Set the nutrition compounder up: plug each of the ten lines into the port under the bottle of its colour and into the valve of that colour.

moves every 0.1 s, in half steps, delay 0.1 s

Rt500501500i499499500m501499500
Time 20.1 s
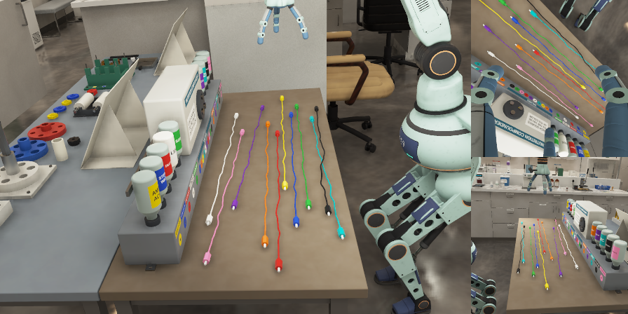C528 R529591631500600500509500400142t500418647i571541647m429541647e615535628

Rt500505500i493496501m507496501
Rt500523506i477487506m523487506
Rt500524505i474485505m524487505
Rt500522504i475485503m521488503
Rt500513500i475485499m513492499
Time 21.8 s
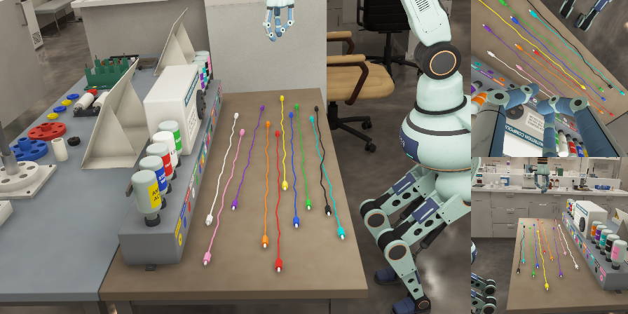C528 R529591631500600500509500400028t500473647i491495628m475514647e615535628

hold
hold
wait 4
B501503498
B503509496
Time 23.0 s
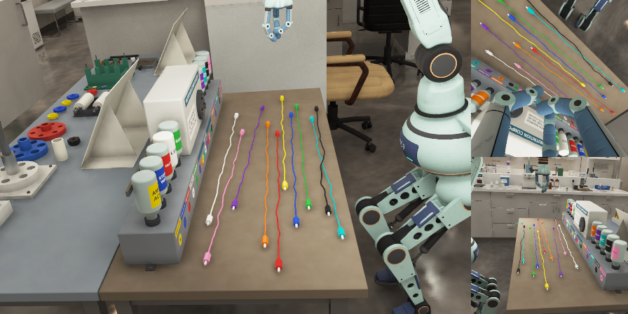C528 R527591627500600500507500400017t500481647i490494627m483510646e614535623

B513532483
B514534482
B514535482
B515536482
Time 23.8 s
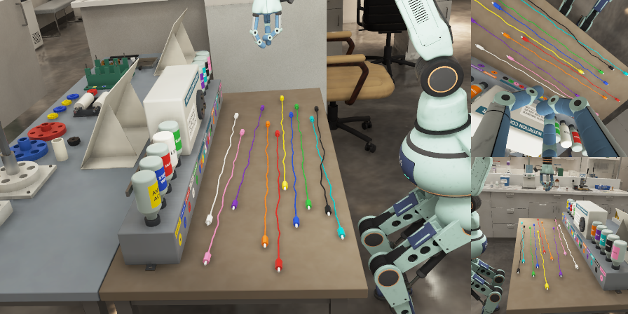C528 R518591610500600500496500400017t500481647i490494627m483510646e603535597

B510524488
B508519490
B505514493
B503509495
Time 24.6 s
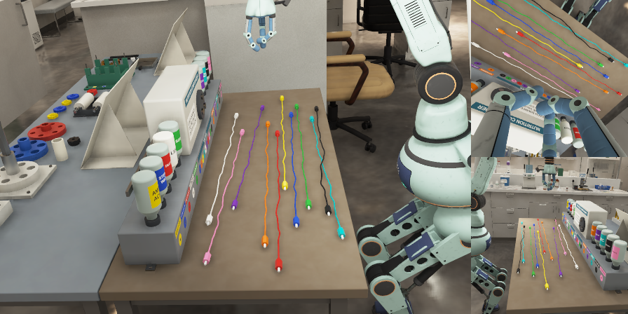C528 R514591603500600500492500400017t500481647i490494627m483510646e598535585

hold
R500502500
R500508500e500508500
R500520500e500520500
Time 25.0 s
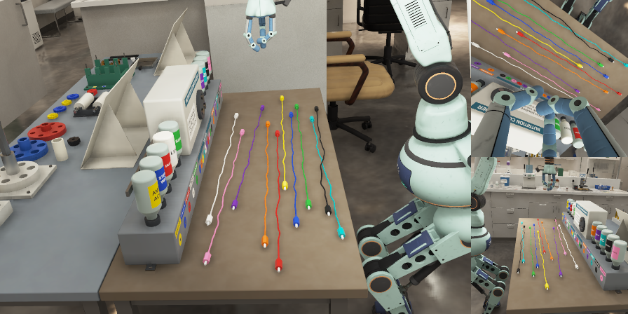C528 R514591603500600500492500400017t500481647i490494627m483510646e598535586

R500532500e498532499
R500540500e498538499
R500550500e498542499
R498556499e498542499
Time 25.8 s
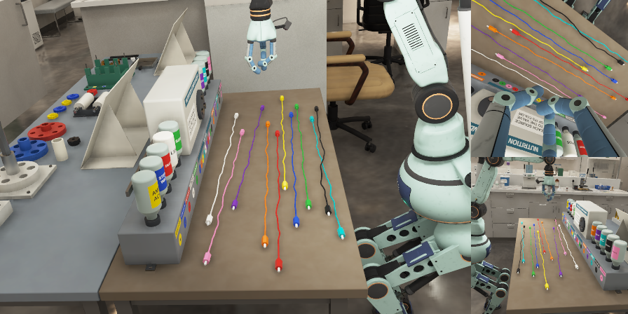C528 R513608603500600500492500400017t500481647i490494627m483510646e598550585

R500544500e496544499
R500542500e498544499
R500540500e498544499
R500542500e497544498
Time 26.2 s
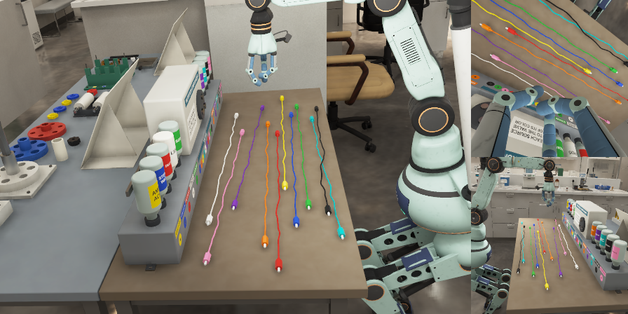C528 R513619603500600500492500400017t500481647i490494627m483510646e597559585

R500544500e497544498
R500540500e498542499
R502540501e498540499
R502538501e501538498
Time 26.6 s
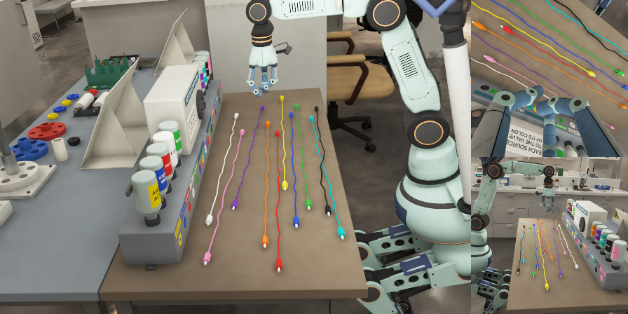C528 R513628603500600500492500400017t500481647i490494627m483510646e597569585

R503534500e501536498
R503528500e501534498
R501518498e501520498
R500508500
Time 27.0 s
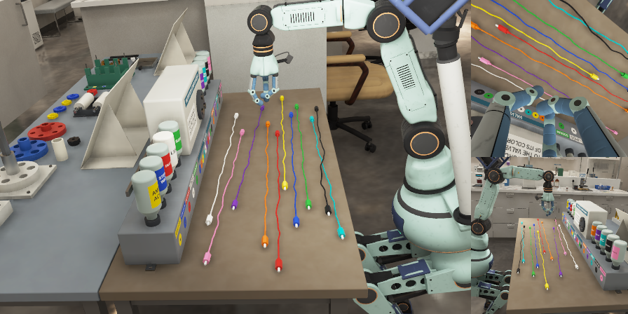C528 R514635603500600500492500400017t500481647i490494627m483510646e598576584

hold
hold
hold
R491506488498498499500
R483512477497496500500
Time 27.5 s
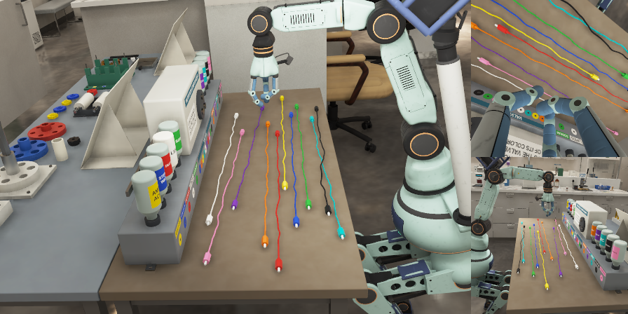C528 R514636603500600500492500400017t500481647i490494627m483510646e598577584

R477520465494500501500
R477524457492506501500
R475528448486514502500
R472530441482520504500
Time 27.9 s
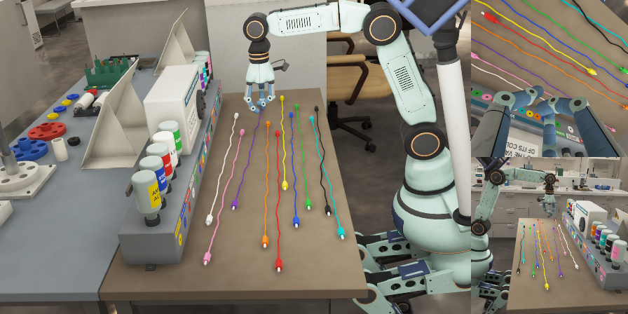C528 R509639596500600496491496400017t500481647i490494627m483510646e594578584

R472530441480526503500
R474530442480530503500
R476528449482530501500
R478526453480530500500
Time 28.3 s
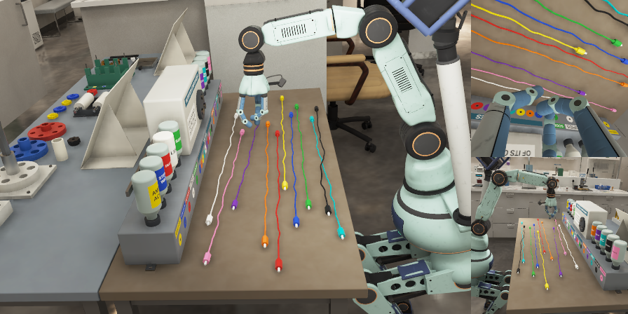C528 R503646583497599483474483405017t500481647i490494627m483510646e591580584

R480524454480532500500
R480522457481532498500
R482522458481530495500
R480524460481530495500
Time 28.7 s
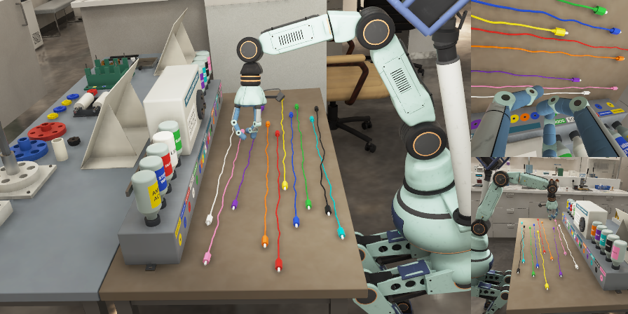C528 R498651573492595471452471417017t500481647i490494627m483510646e589581583

R482522458482530494500
R482522458482530494500
R482524458483530492500
R480526457482530491500
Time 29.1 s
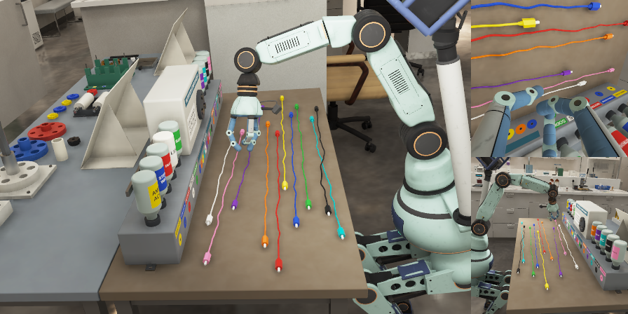C528 R494656564489591461434464435017t500481647i490494627m483510646e586582583

R478526456482530491500
R478526456483528489500
R479532451483528487500
R478536450483526487500
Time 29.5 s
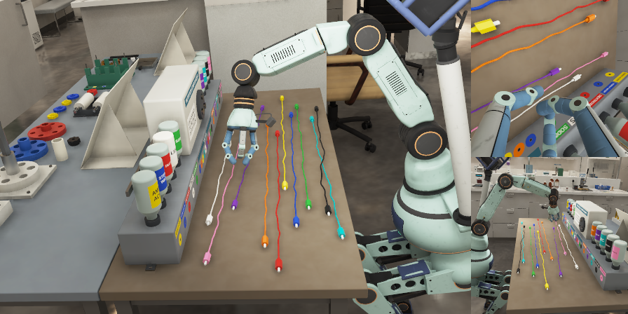C528 R489661554486587452418462456017t500481647i490494627m483510646e582585582

R478542450484524485500
R482544458487520487500
R488546473491514488500
R494540491496506492500
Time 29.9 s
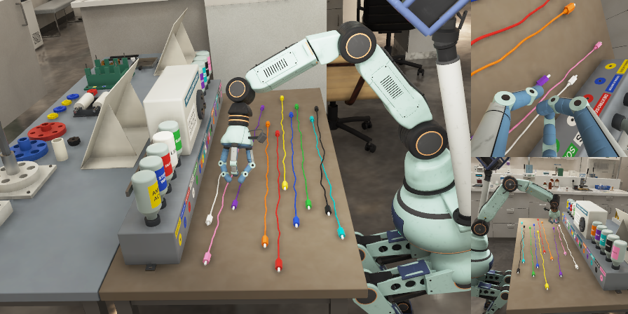C528 R485669544486583446409467474017t500481647i490494627m483510646e575589580

R497524498498502496500
hold
hold
hold
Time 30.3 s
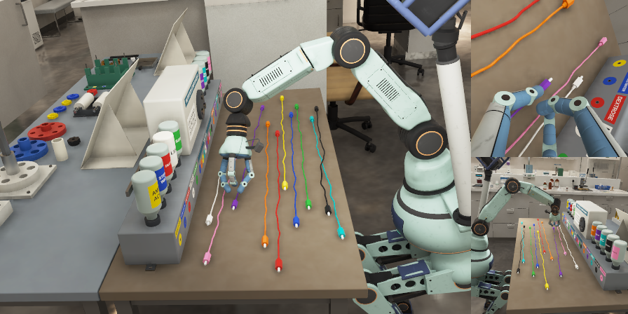C528 R484675542487582444407471479017t500481647i490494627m483510646e572591580

R499508489500496500500
R497516478500492500500
R497526478501492498500
R497530488500494500500
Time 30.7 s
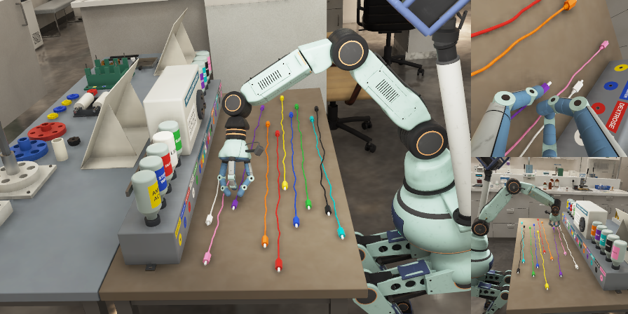C528 R484678539490582443407471476017t500481647i490494627m483510646e570593579

R499526494
R501520498
hold
R499502502
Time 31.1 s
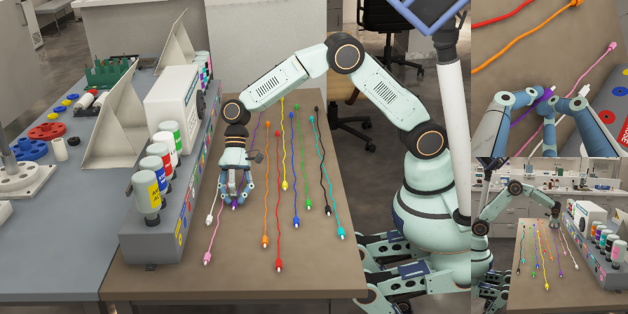C528 R484683538491582443408471474017t500481647i490494627m483510646e568595579

hold
R500500500
Rt500509500m508495501
Rt500511500m512493499
hold
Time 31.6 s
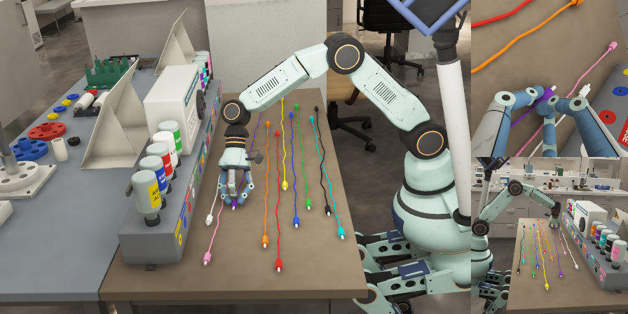C528 R483683538491582443408471474017t500481647i490494627m483509646e568595579

Rt500509498m512493496
Rt500512496m514490493
Rt500515494
Rt500517492
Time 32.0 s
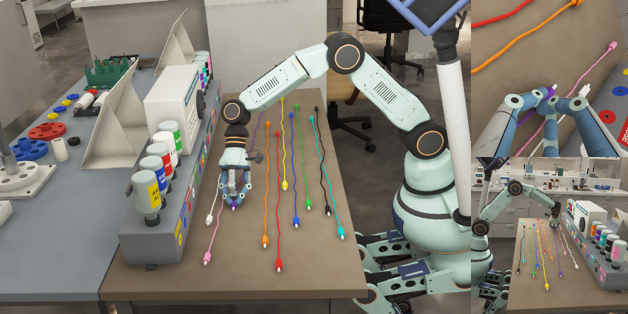C528 R483683538491582443408471474007t500489649i490494627m492509648e568595579

Rt500517490
Rt500515488
hold
hold
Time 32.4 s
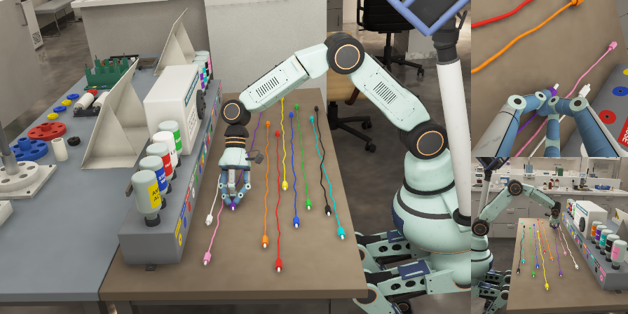C528 R483683538491582443408471474005t500495646i489494627m493513649e568595579

hold
hold
hold
hold
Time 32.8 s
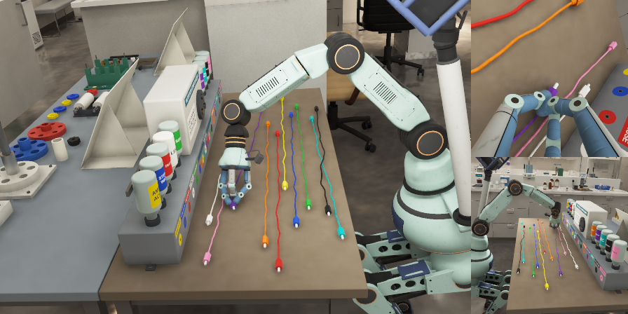C528 R483683538491582443408471474006t500494644i489494626m495513648e568595579

hold
hold
hold
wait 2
R500488500502500501500
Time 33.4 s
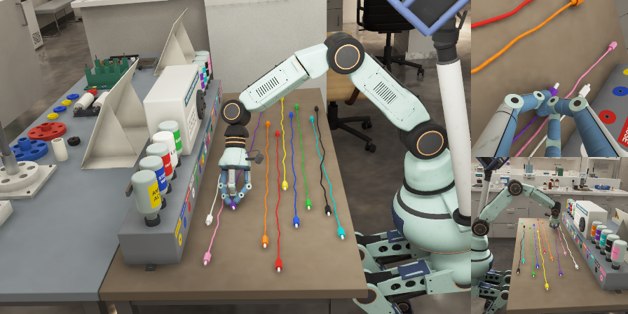C528 R483683538491582443408471474006t500494644i489494626m495514648e568595579

R500474503502500504500
R502460507501506506500
R501456516500514503500
R500460536504522498500
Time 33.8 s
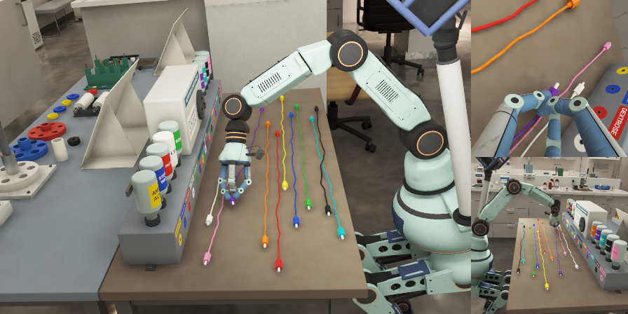C528 R483679538489582444408470474006t500494644i489494626m495514648e571592579

R503470552505530494500
R502478560503534492500
R502486560504536491500
R500492556504536491500
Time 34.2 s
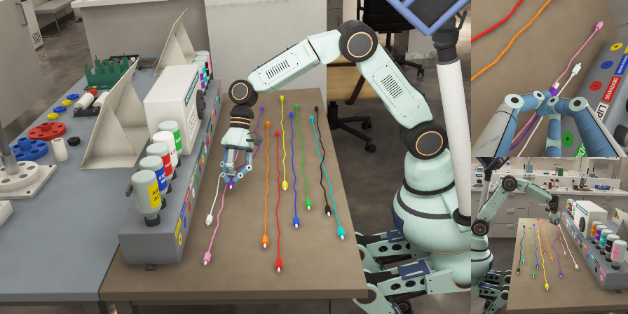C528 R484671549479584450404473494006t500494644i489494626m495514648e577587581

R500496553503536492500
R501496551503536492500
R501496551503536492500
R501496551503536492500
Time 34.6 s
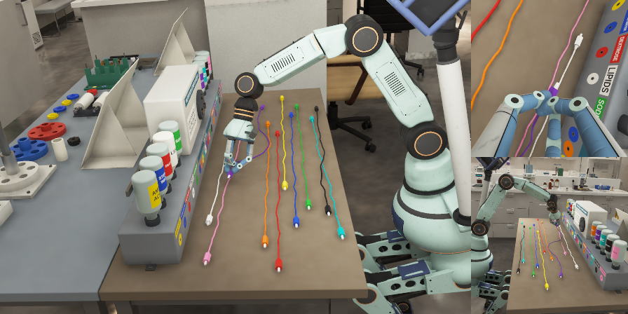C528 R484670560472586458404479520006t500494644i489494626m495514648e582585583

R501496548500536493500
R501498548499538494500
R501498548499538494500
R501498548501538496500
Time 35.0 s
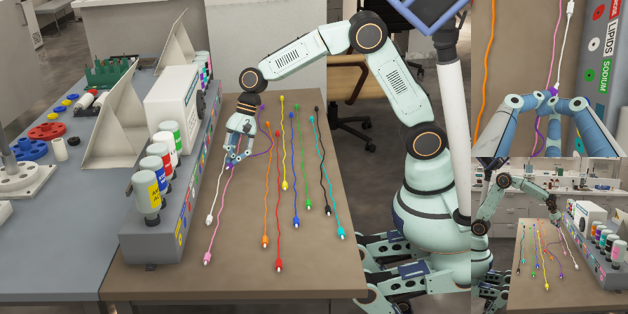C528 R484669572466588467412483545006t500494644i489494626m495514648e585583584

R501500548499538494500
R501500548498536496500
R499498550500536497500
R499498550500538497500
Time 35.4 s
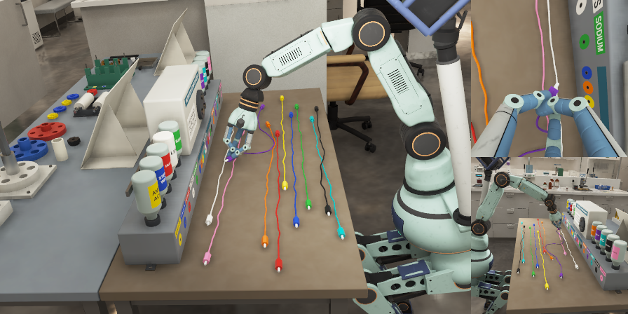C528 R484669582462589476428487568006t500494644i489494626m495514648e587582585

R499500550498538499500
R498502552497536500500
R499500554497536500500
R497500556497538500500
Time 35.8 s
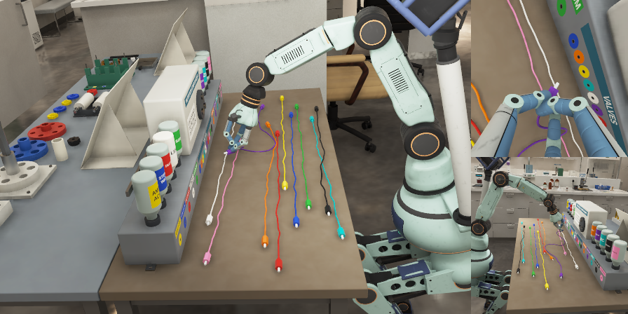C528 R483669594457589486449489585006t500494644i489494626m495514648e589581586

R497502556497538500500
R494504561498536503500
R487506563498536503500
R478510559498532503500
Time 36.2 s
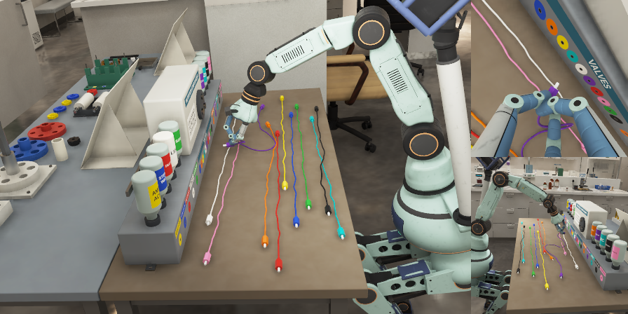C528 R483669605455589495472491596006t500494644i489494626m495514648e589581587

R467516550498528503500
R460520532498518503500
R460520512
R476512502
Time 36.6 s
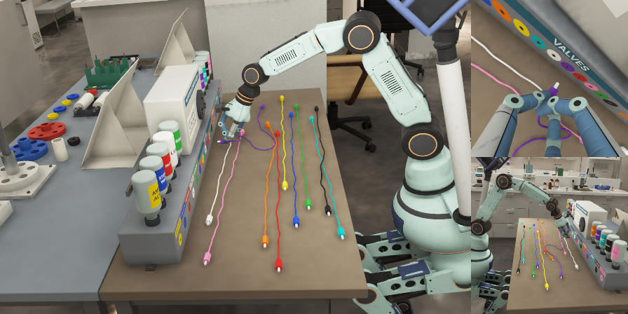C528 R476672617453588503495493600006t500494644i489494626m495514648e582585590

hold
hold
R500500500
hold
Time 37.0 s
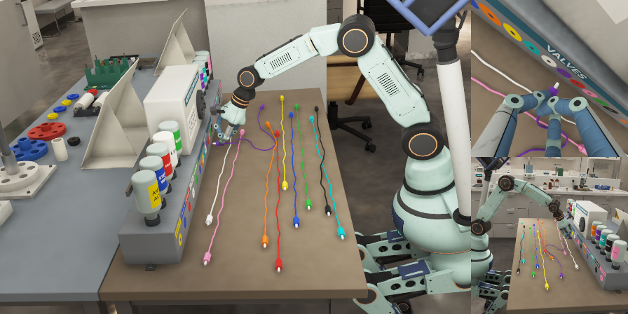C528 R473674618452588504495493600006t500494644i489494626m495514648e579587591

R496500499
R493500500500502500500
R490502500
R490502500499502502500
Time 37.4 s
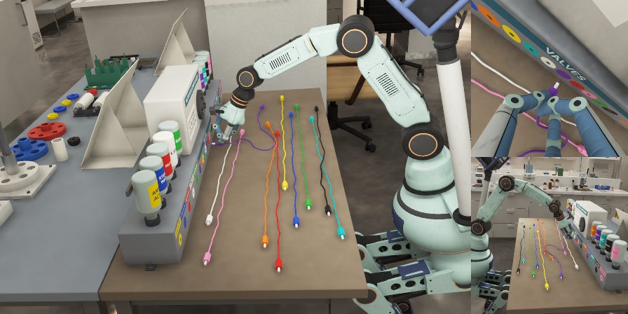C528 R472674618452588504496493600006t500494644i489494626m495514648e579587591

R489500501
R490500503502502501500
R492502501
R491502498500502500500
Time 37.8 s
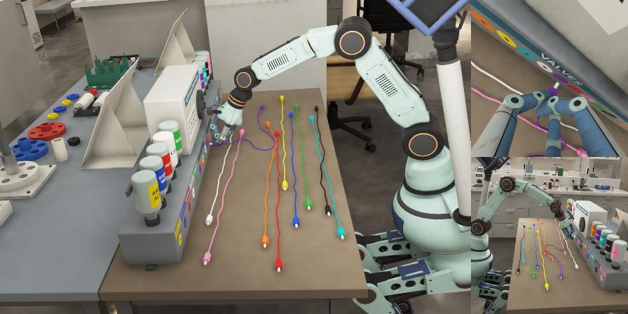C528 R470674618452587505497493600006t500494644i489494626m495514648e577588591

R490502500
R492502501500500503500
R494502501500500510500
R498502499500498513500
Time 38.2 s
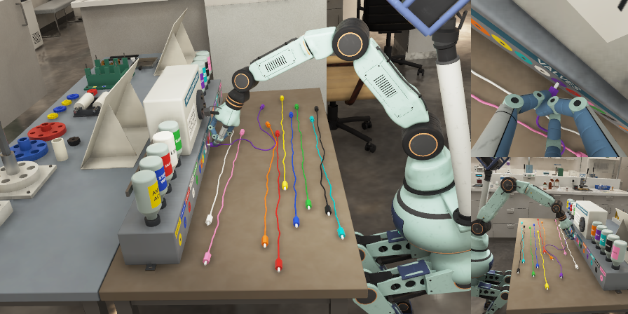C528 R468675618452587505498493600006t500494644i489494626m495514648e576589591

R500500503500492503500
R496496505499488489500
R493496502497496480500
R492494497499512482500
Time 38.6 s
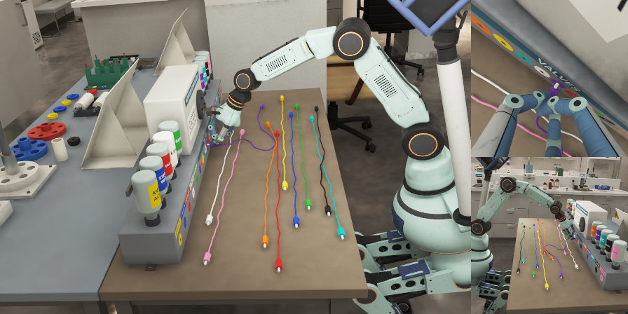C528 R467674618450587502493493600006t500494644i489494626m495514648e576589592

R495498494501518496500
R496502495501518511500
R498504499502504517500
R498504503501490511500
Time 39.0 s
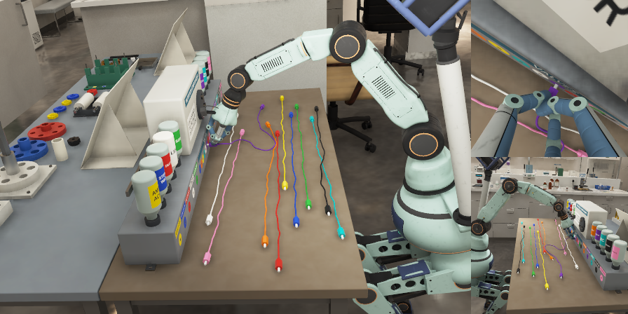C528 R467674618454588507503494600006t500494644i489494626m495514648e574590591

R494502505500490503500
R492498501501496496500
R490498500500500493500
R492500501499500494500
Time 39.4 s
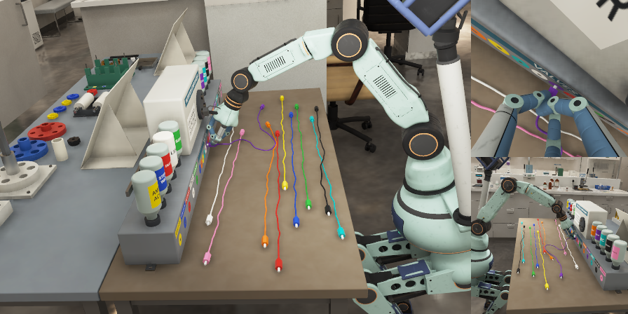C528 R466674618450586505498493600006t500494644i489494626m495514648e575590592

R494502501500500500500
R494502501500500503500
R496502499
R498502499
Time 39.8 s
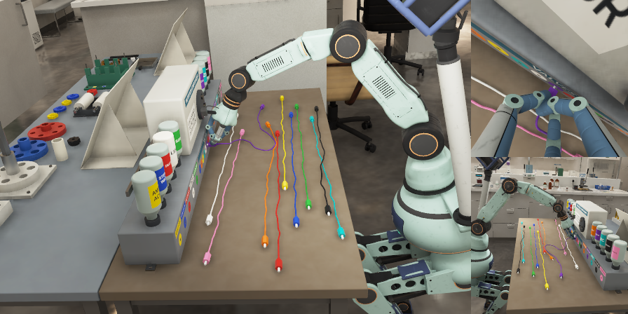C528 R466674618452588505498493600006t500494644i489494626m495514648e574591592

hold
hold
Rt500480502m490506500
Rt500484499m490506499
